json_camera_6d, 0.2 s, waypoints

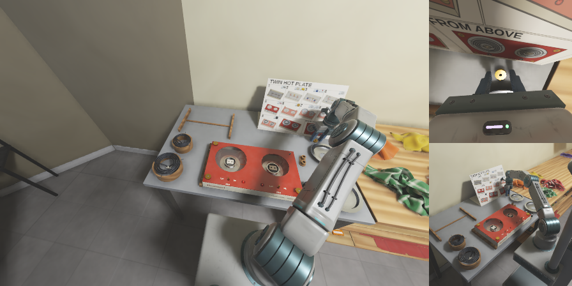R 596 -22 839, -2 66 75, 100 0 3, 40. Base. Camera 633, 0 -66 -75
{"arm": {"position": [0.596, -0.022, 0.839], "rotation": [-0.018, -0.753, 0.658, 1.000, 0.001, 0.028], "gripper": 0.040}, "base": [0.000, 0.000, 0.000]}

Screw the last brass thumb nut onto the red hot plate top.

{"arm": {"position": [0.596, -0.021, 0.840], "rotation": [-0.017, -0.753, 0.658, 1.000, 0.001, 0.027], "gripper": 0.040}, "base": [0.000, 0.000, 0.000]}
